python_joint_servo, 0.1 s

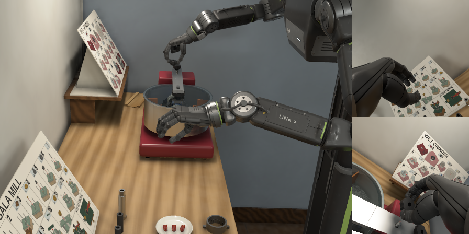R joints -12 69 -6 117 32 -49 52, 470 -387 290, 16 3 -99, 97 -17 15, 25, tips 12 21 104, 20 58 105, 6 60 105, -9 36 47, -18 35 43. L joints -14 39 -1 121 3 -34 36, 501 309 304, 58 0 -82, -82 0 -58, 22, tips 12 -22 104, 18 -57 106, 3 -57 106, -11 -58 102, -23 -59 92. Torso joints 925. Base. Camera 528 1307 795, -4 -91 -40, -100 3 5
right.servo_j([-0.202, 1.212, -0.096, 2.045, 0.556, -0.850, 0.904])
right.gripper.move(0.025)
right.move_thumb(0.012, 0.021, 0.104)
right.move_index(0.020, 0.058, 0.105)
right.move_middle(0.006, 0.060, 0.105)
right.move_ring(-0.009, 0.036, 0.047)
right.move_little(-0.018, 0.035, 0.043)
left.servo_j([-0.251, 0.676, -0.010, 2.109, 0.049, -0.586, 0.632])
left.gripper.move(0.022)
left.move_thumb(0.012, -0.022, 0.104)
left.move_index(0.018, -0.057, 0.106)
left.move_middle(0.003, -0.057, 0.106)
left.move_ring(-0.011, -0.058, 0.102)
left.move_little(-0.023, -0.059, 0.092)
torso.move(0.925)
base.move(0.000, 0.000, 0.000)

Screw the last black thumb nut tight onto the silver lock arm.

right.servo_j([-0.181, 1.330, -0.160, 1.987, 0.767, -0.774, 0.727])
right.gripper.move(0.010)
right.move_thumb(0.013, 0.034, 0.101)
right.move_index(0.019, 0.053, 0.104)
right.move_middle(0.006, 0.053, 0.104)
right.move_ring(-0.009, 0.035, 0.047)
left.move_index(0.018, -0.056, 0.106)
